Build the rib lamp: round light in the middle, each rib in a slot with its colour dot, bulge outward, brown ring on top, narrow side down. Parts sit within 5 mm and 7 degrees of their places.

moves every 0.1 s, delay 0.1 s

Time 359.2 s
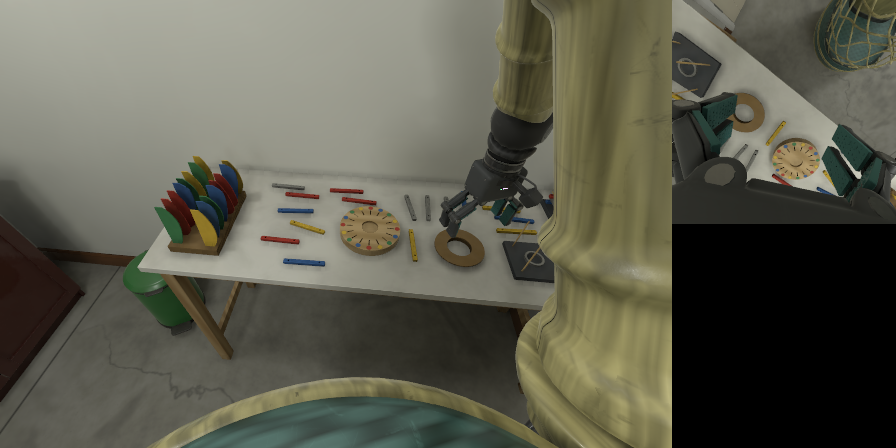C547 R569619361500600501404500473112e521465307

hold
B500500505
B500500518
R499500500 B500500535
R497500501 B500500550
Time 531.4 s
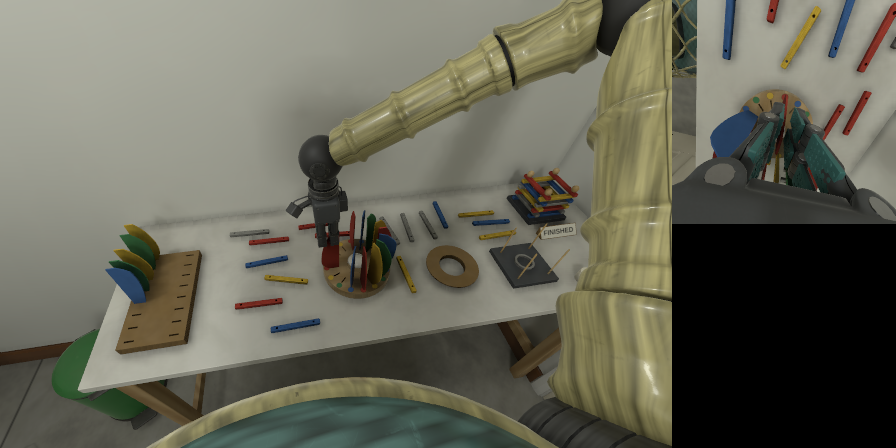C547 R491644372502600501482500598012e592524360

hold
hold
R500496500
R499491500
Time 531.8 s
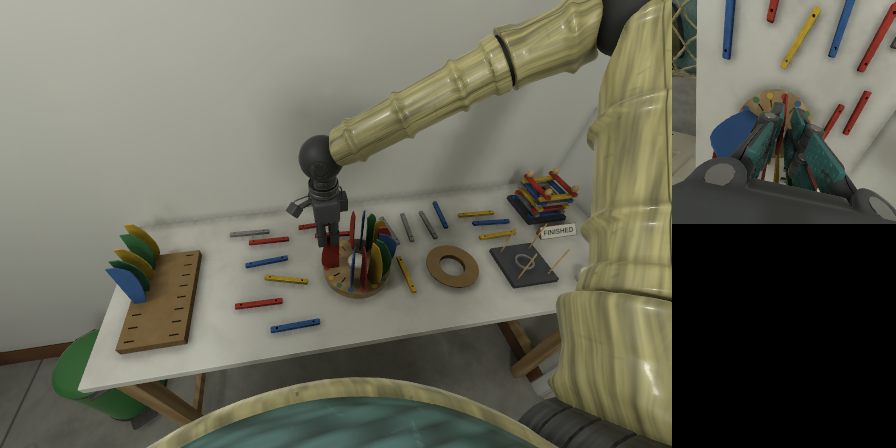C547 R491644372502600501482500598012e592524360

R499482499
R498475499500499500500e505490493
R495474499500497500500e504491494
R492479498500494499500e498491496
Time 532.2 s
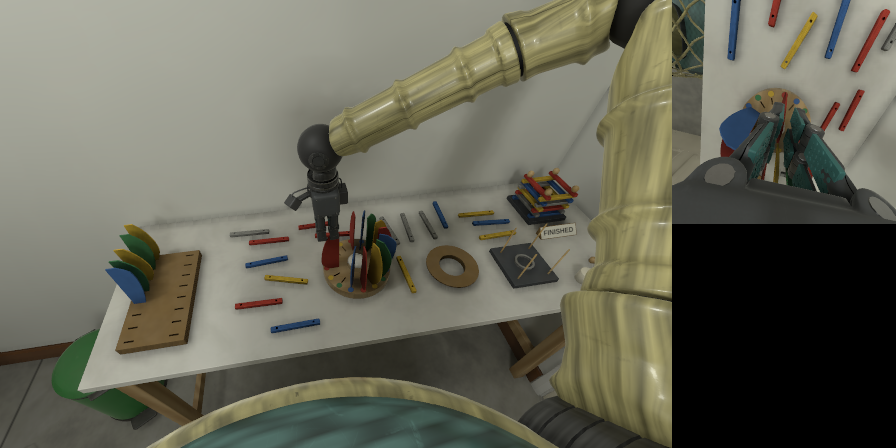C547 R490637372502600501482500598012e594520357

R487487498500490499500e492495500
R483493497500487500500e487499504
R478498496500484500500e483501507
R475500495500481500500e478502509
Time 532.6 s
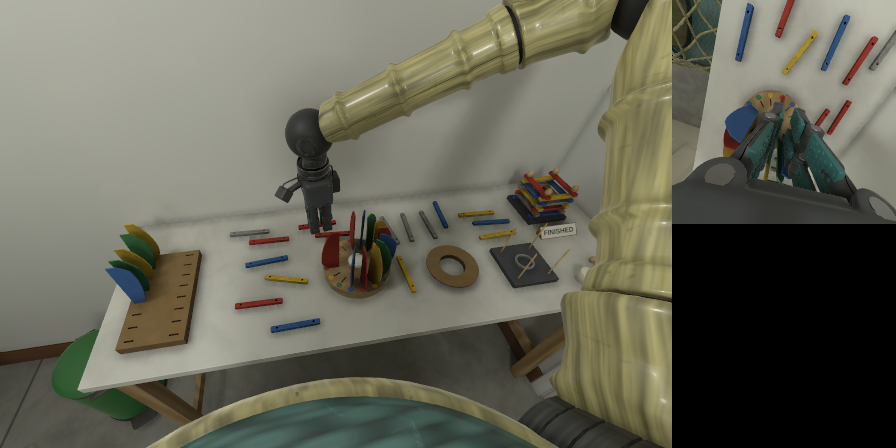C547 R484630371502600501465499594012e588518358

R470501494500477500500e474503510
R466500493501473500500e471503510
R461500492501470500500e468505511
R458500491501467500500e465506511
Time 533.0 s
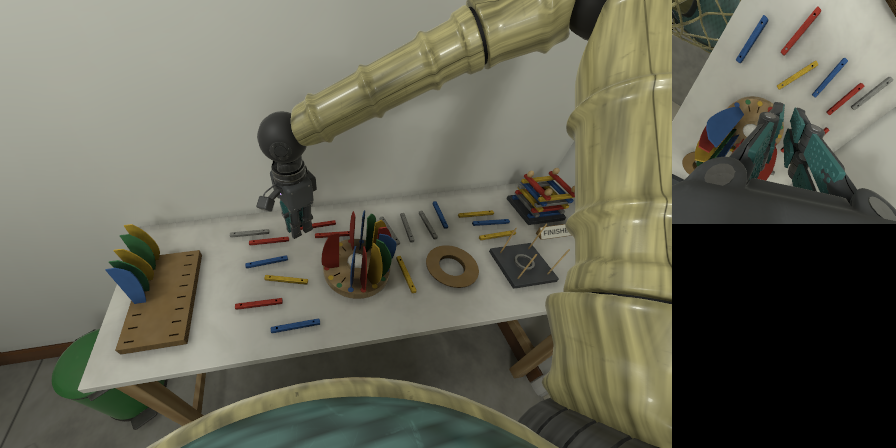C547 R471630368502600503433499575012e575519362

R455500491501465500500e463509511
R452500491501464500500e462511511
R452500490500463501500e463513510
R452500490500462501500e463512508
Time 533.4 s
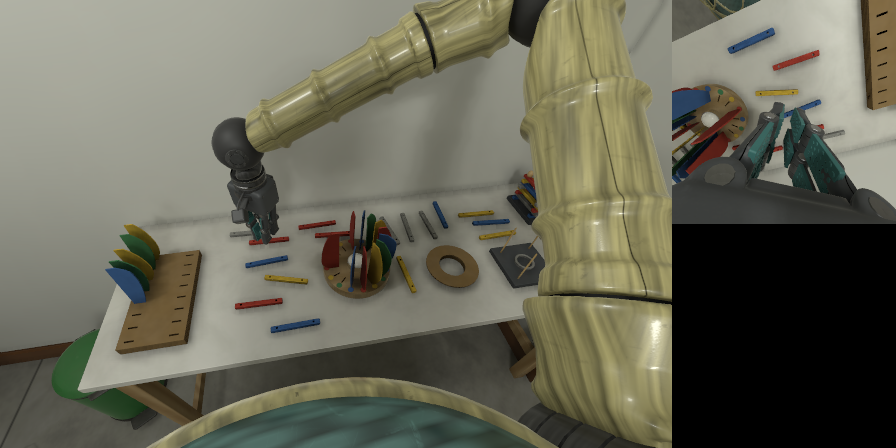C547 R451630364500600505405499530012e559524367

R452500490501462501500e463513507
R452500490501463501500e463515506
R452500490500463501500e464516505
R452500491500462501500e464517504
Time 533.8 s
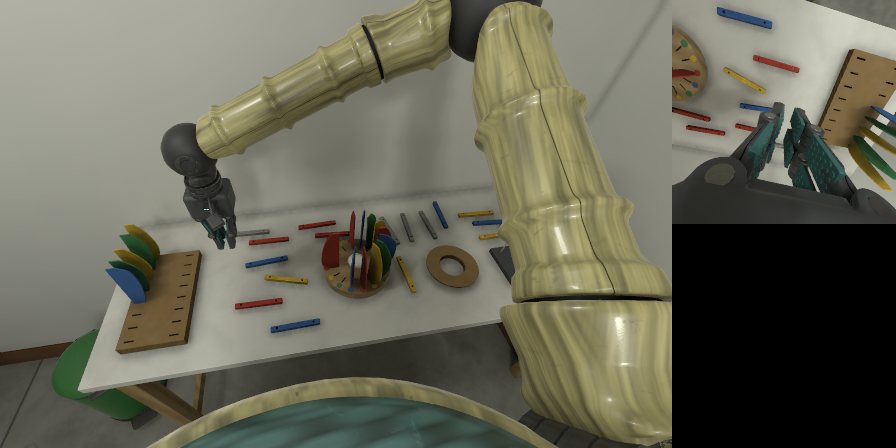C547 R432630360497600505402498480012e546528369

R453500490500462501500e464520504
R452500490500463502500e464519502
R453501490500463502500e463519500
R454501490500464501500e464521499
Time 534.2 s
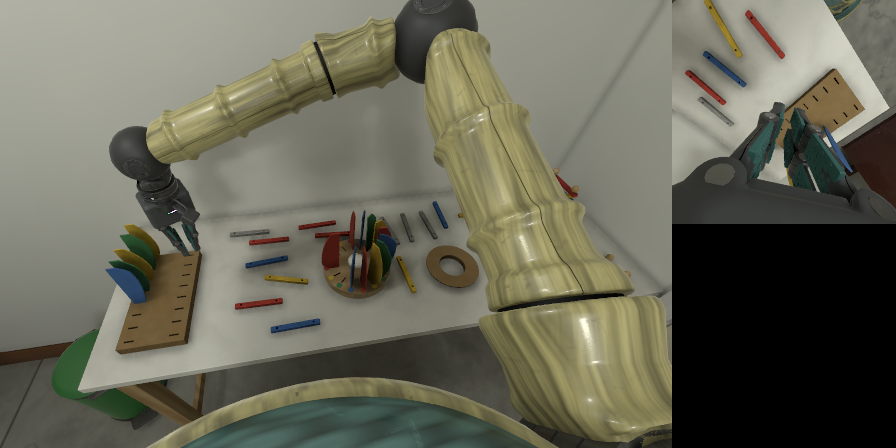C547 R409630355493600501433496426012e525538370

R457500491500466501500e465521498
R460500492500469501500e468520497
R465500493500472501500
R469501493500475501500
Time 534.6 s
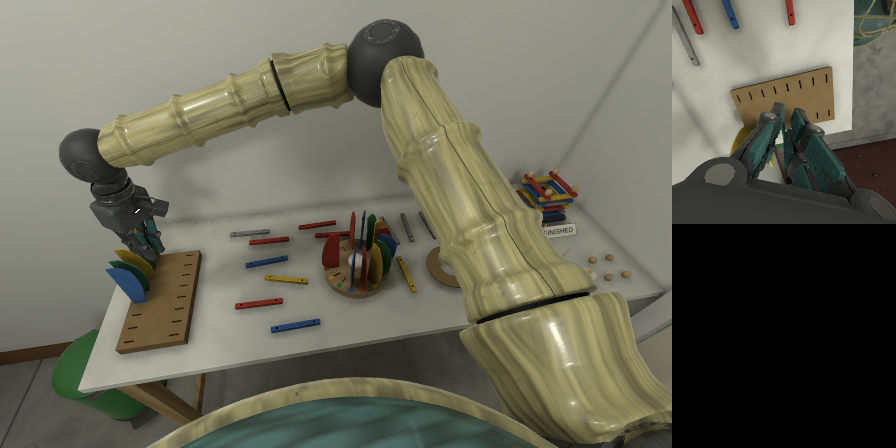C547 R392630351492600497472495404012e513545369

R474503494500479501500
R478505495499482501500e481515496
R482506496499486501500e484515497
R487508497500490501500e486511497
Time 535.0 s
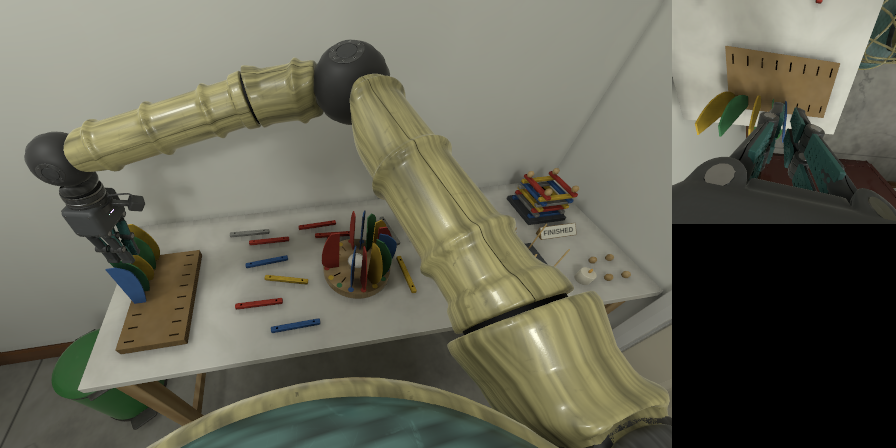C547 R380631348492600494505494400012e502551367

R491506498501493501500e492506498
R495504498500496500500e495506499
R498501500500498500500
R499501500
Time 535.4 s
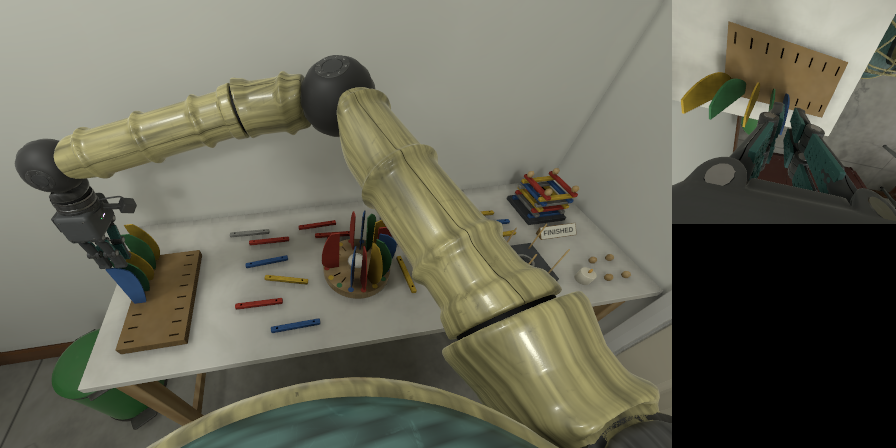C547 R376634347493599493517494402012e498555366

hold
hold
hold
hold
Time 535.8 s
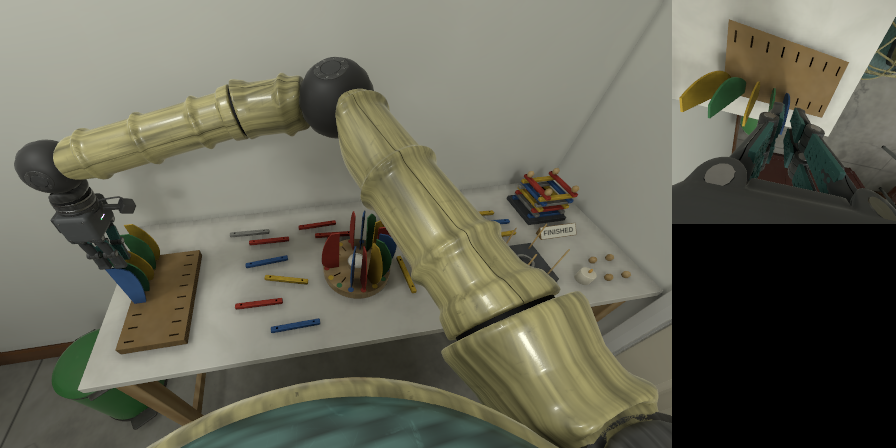C547 R376634347493599493518494402012e498555365

hold
R500500498
R501501496
R501506496
R500510498
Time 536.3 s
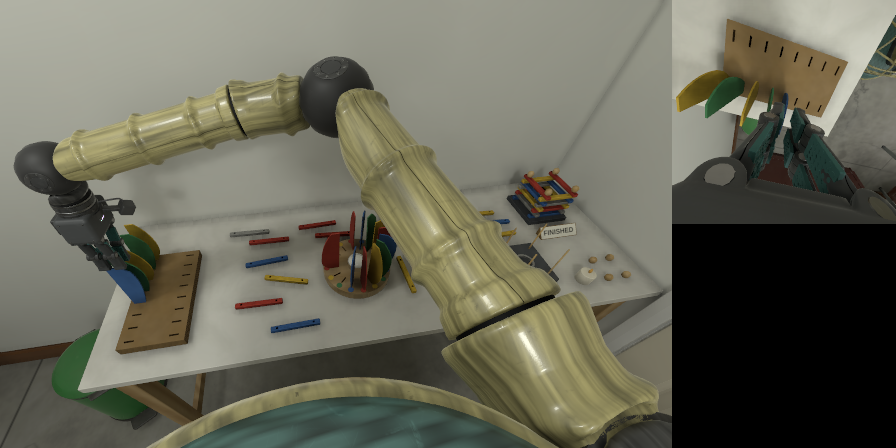C547 R376635346493599493518494402012e498555365

R500515499
R500516499e499509501
R500512499e499508501
R500507499e501505501
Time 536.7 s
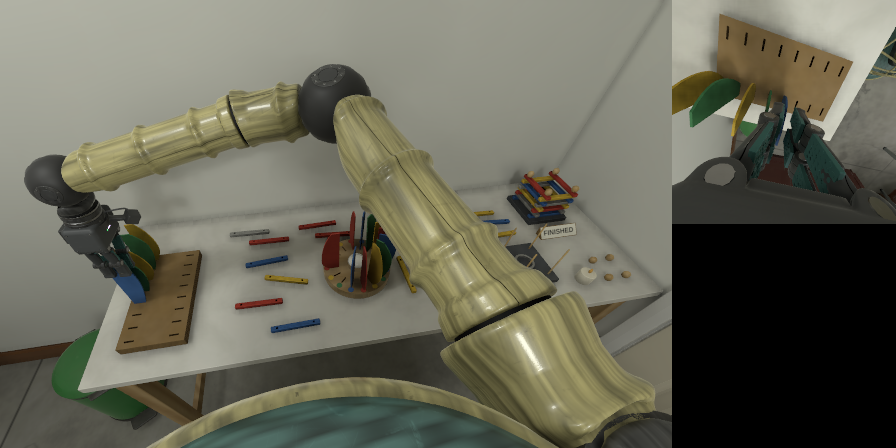C547 R376641346493599493518494402012e497558366

hold
R500501500
hold
hold
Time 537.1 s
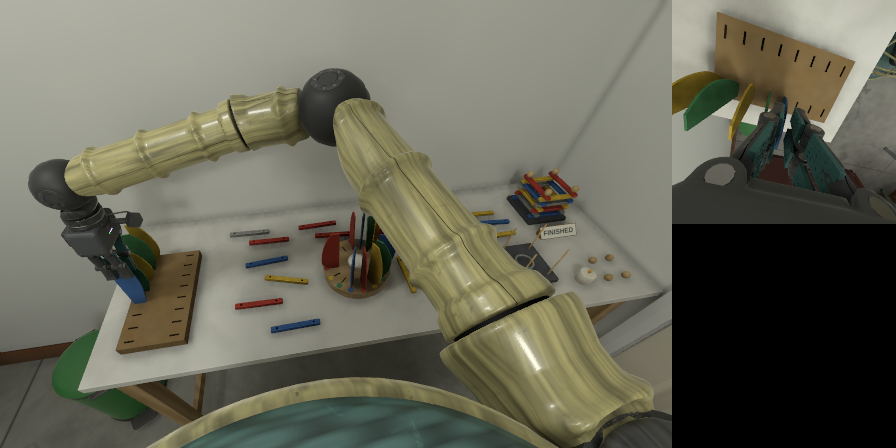C547 R376642346493599493518494402012e497559366

R500500499500500500488
hold
R500500500
hold
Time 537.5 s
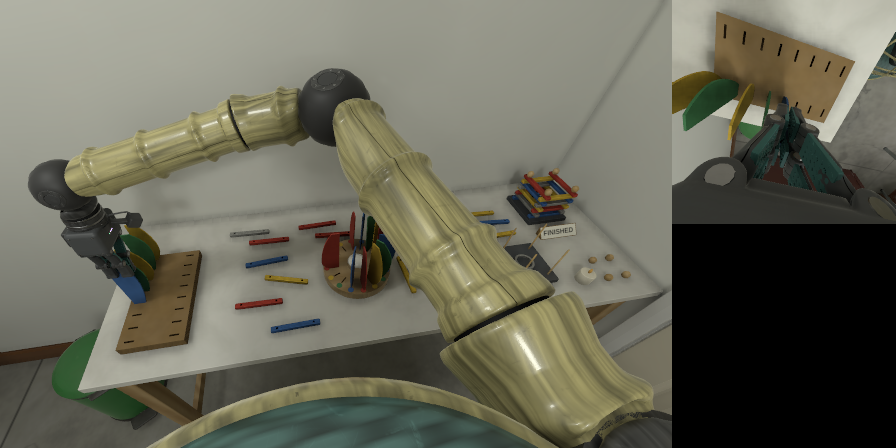C547 R376642346493599493518494402003e497559366

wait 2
R500496500
R500490500
R500481501
R500473501e503487499
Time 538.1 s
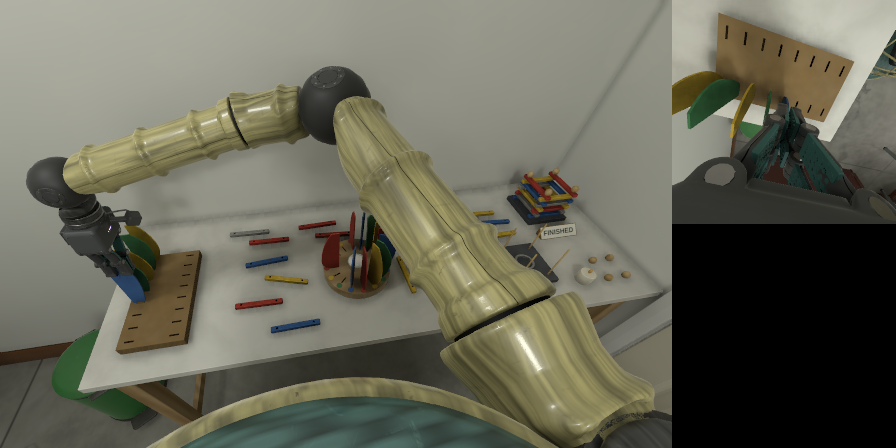C547 R376641346493599493518494402003e497558366

R499463502e504483498
R500456502e505478497
R501449503500502500500e506476497
R503446504500504500500e508472496
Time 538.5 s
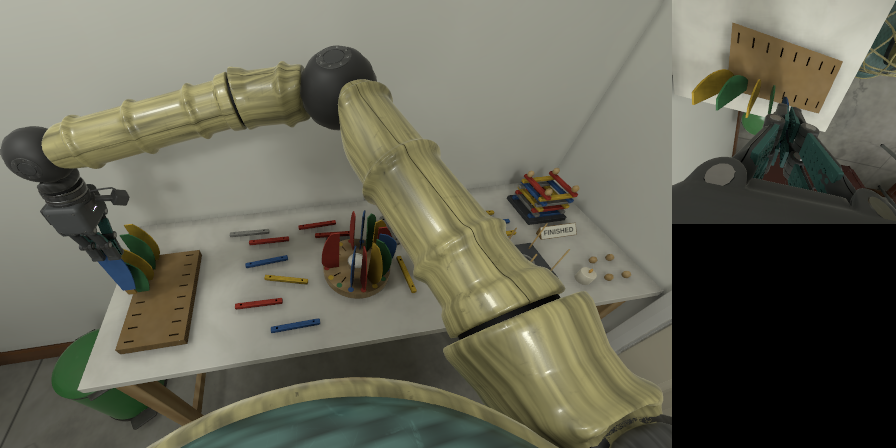C547 R376625346492599493518494402003e499550365

R507452504500506500500e511474497
R510461504500509500500e513477498
R515471505500513500500e516480500
R519479507501517500500e520481501
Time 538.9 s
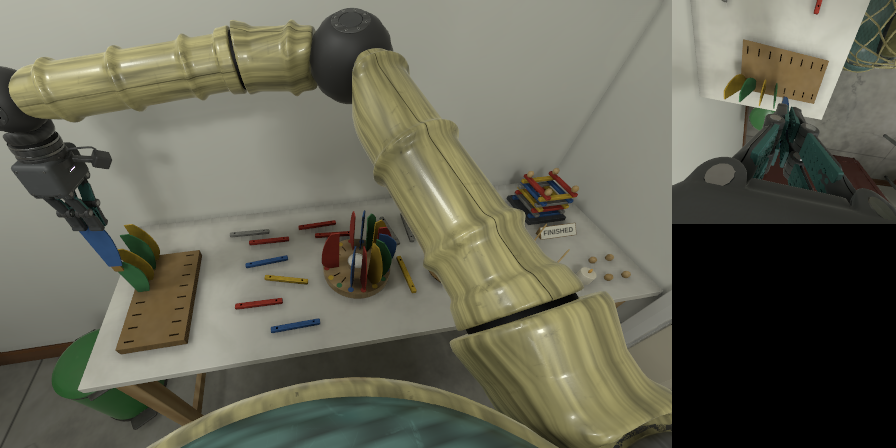C547 R379605348491599494508495400003e504539364

R523489507500520500500e523484502
R527495508500524500500e527485503
R531499508500527500500e530484503
R534499509500530500500e532481501
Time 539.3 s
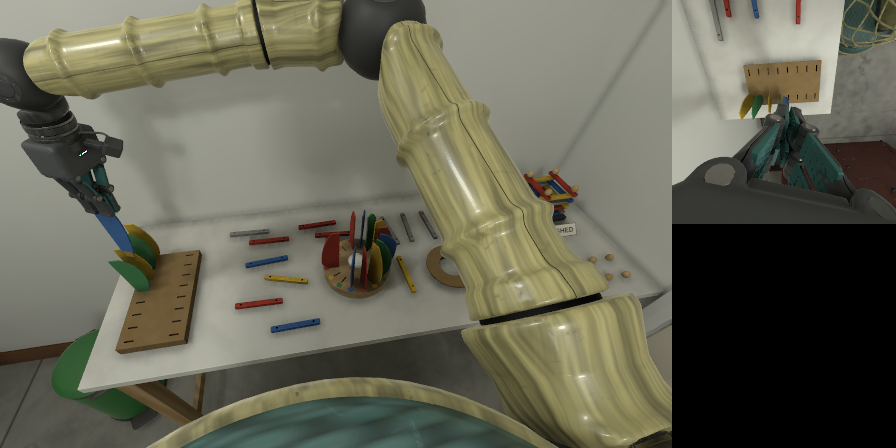C547 R389599352490599498478495403003e514531365

R539500510500534499500e534480499
R542499511501537499500e536478497
R544499512501538499500e536478496
R544499512500538499500e535478494
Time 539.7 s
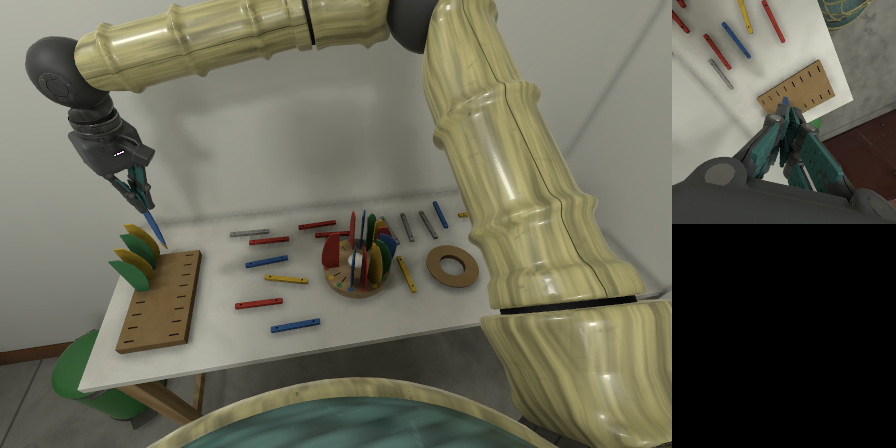C547 R405599356491599503433496426003e529522364

R543499512500539499500e533478492
R543499512500539499500e532479491
R543499511500539499500e532480490
R544500511500539499500e531481489
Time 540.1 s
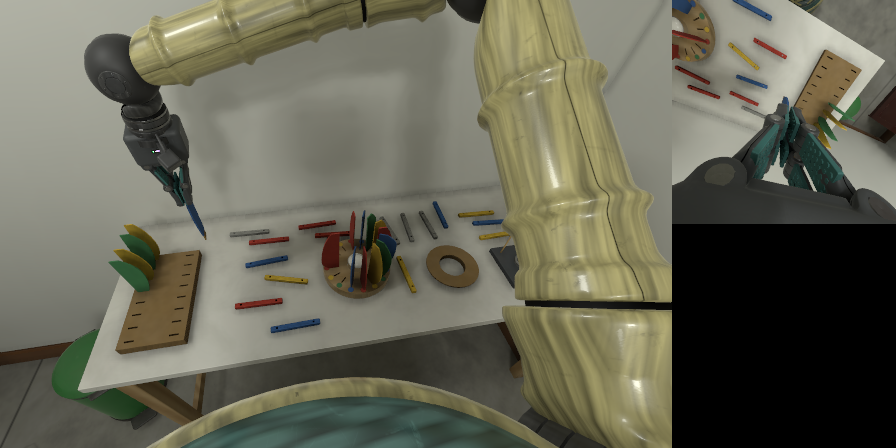C547 R424599362495600508403497475003e545513361

R544500511500538499500e530483489
R544499511500538499500e529484488
R543499511500539499500e528484487
R543500511500539499500e528486487
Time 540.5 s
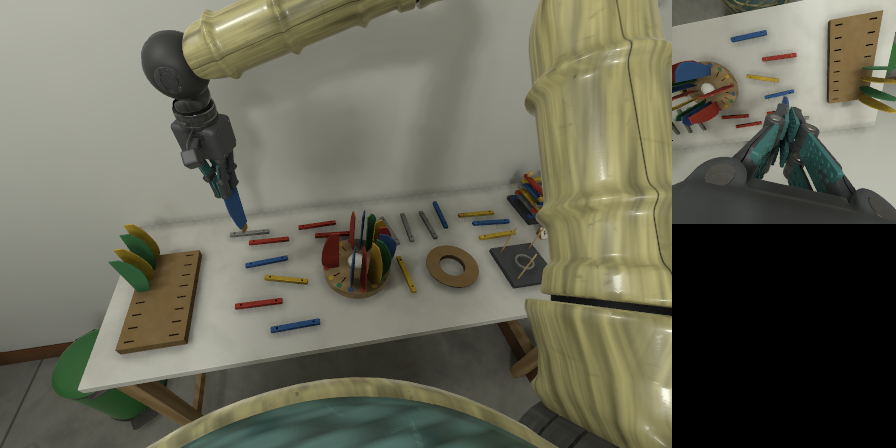C547 R444599367500600509406497533003e559505357

R543500512500538499500e528487487
R544500511500538499500e528488487
R542499510499537499500e527489487
R540499510499535499500e525491487
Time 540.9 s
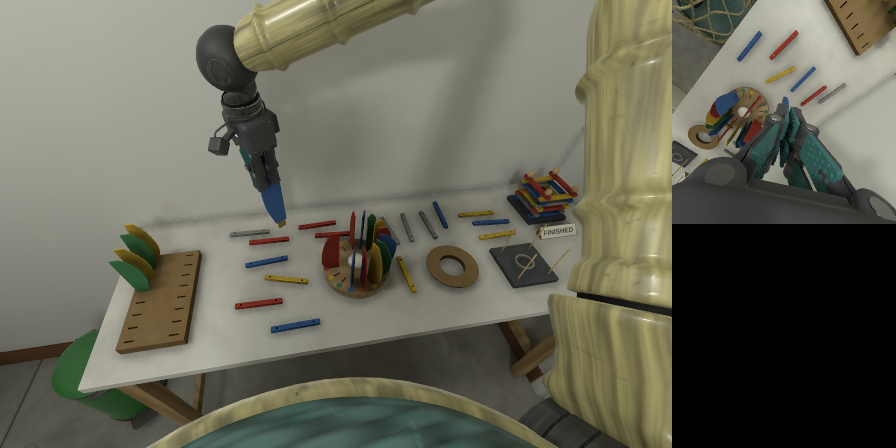C547 R463599372505600506440498580003e571500351

R535499509500532499500e523493487
R532500508500529499500e520494488
R528502507500525499500e514490487
R524506506500522500500e502481483
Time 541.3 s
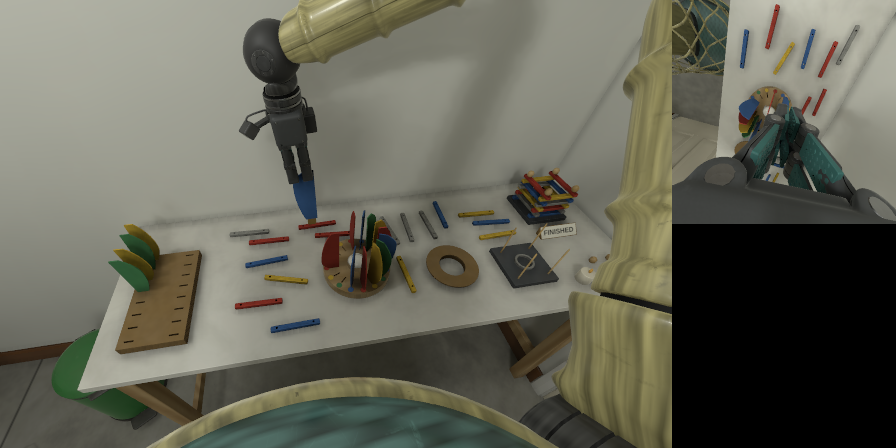C547 R479599377508600502485500599003e582497346

R519514504500518500500e490475481
R515521503500514500500e479475483
R512531503500511499500e467477487
R509539502500508499500e456480491
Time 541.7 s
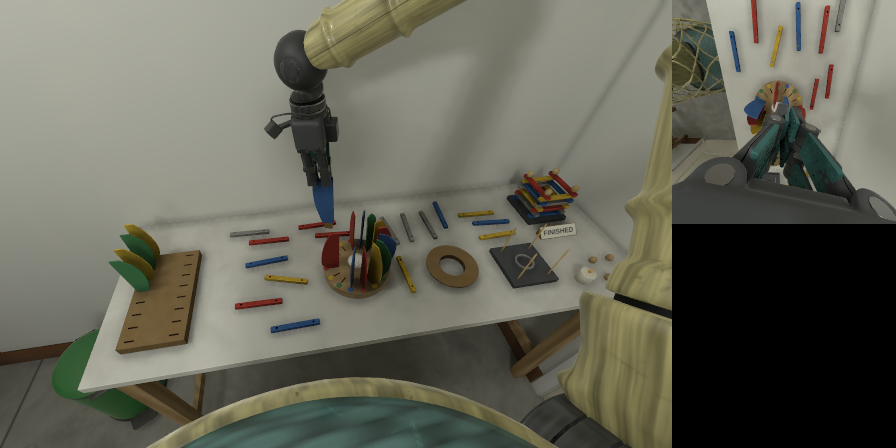C547 R488605379508600499513500599003e579488338

R505544501500504500500e448484495
R502544500e444489497
R500538499e447494498
R499530500501500500500e455498498
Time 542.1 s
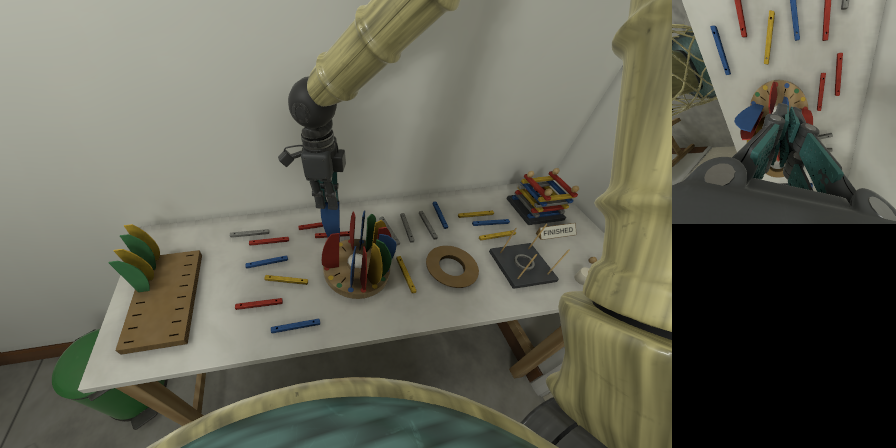C547 R491624380508600497521501598003e558481336

R500519500e469499499
R500511499e482500499
R500505499e491500499
hold
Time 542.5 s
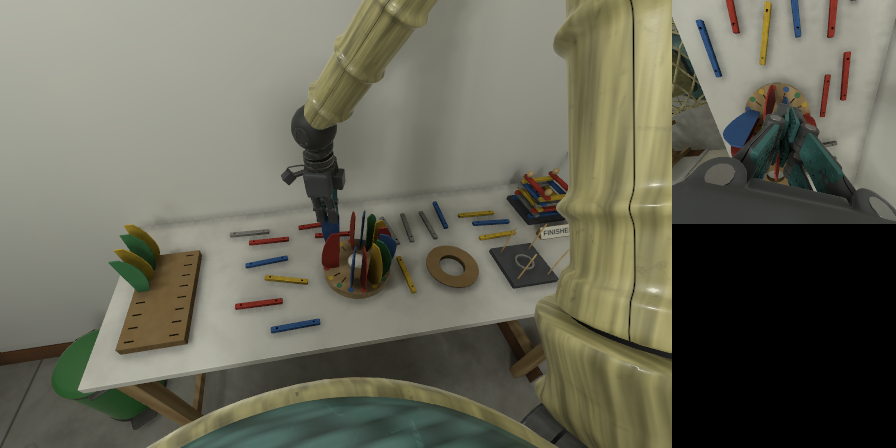C547 R491633380508600498521500598003e544481335

hold
hold
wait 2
R499501501e495500500
R498503501e490500499
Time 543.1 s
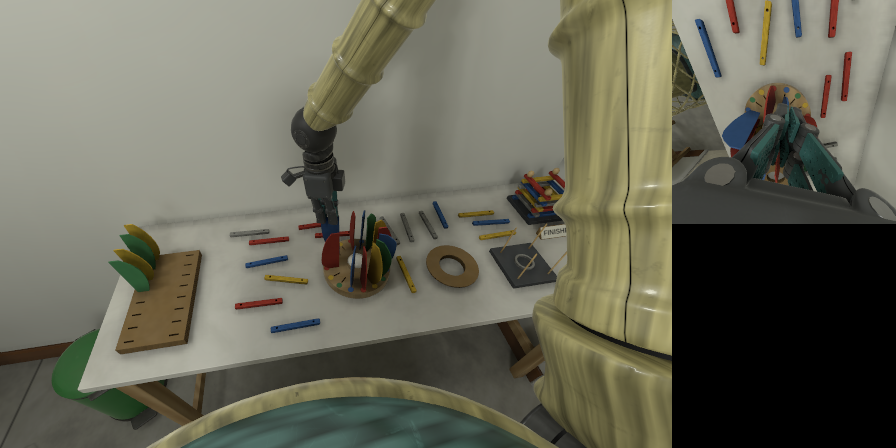C547 R490634380508600498521500598003e542480335

R498504501e488500498
R499505500e487500498
R500505499e488500498
R500505499e489500498
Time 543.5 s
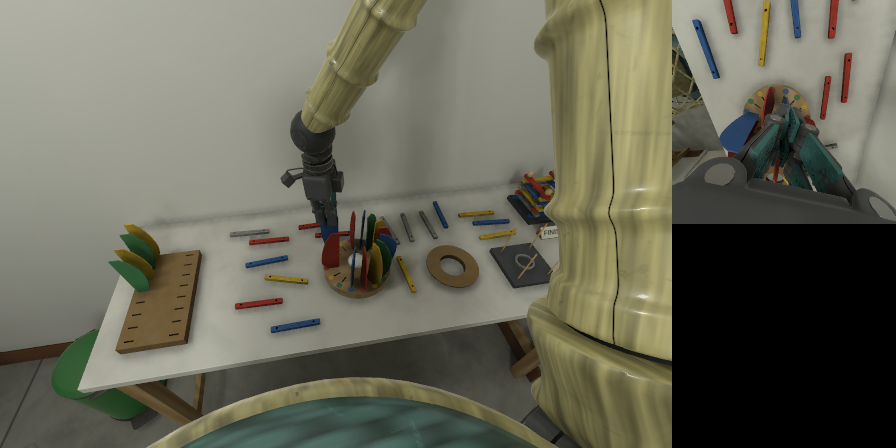C547 R490636380508600498521500598003e537480335

R500504500e489500498
R500504500e489500498
R500504500e489500499
R500505500e488501499
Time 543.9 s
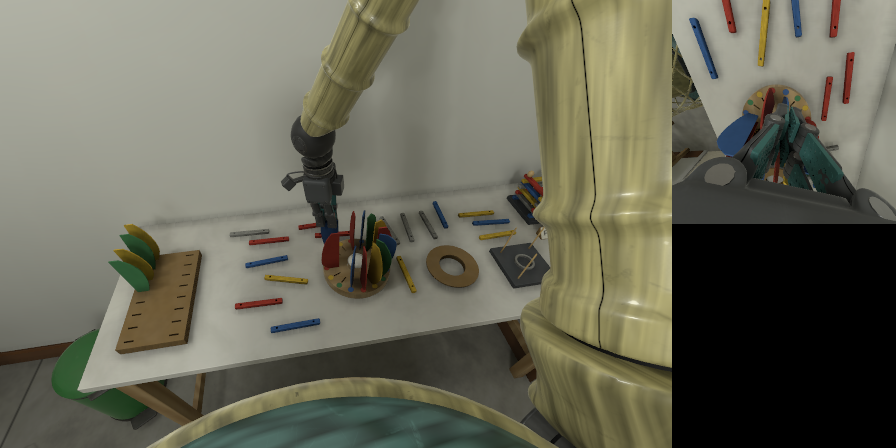C547 R490638380508600498521500598003e532480334

R499507500e488502499
R499508499e489503500
R500507500e492503501
R500505500
